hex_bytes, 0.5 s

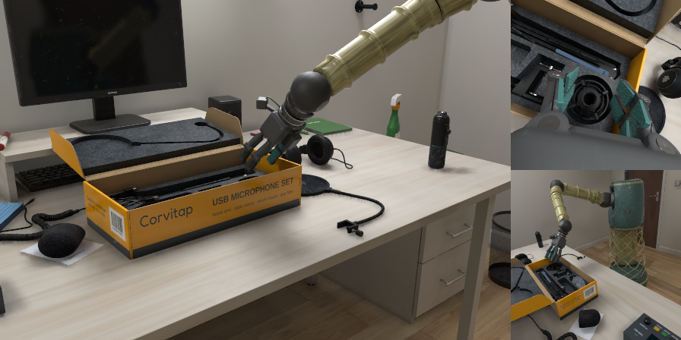R 9 372 1217, -47 76 44, 68 0 73, 67. Camera 496, 0 32 95, 100 0 0

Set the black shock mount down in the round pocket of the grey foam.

9458484A49CF927611171
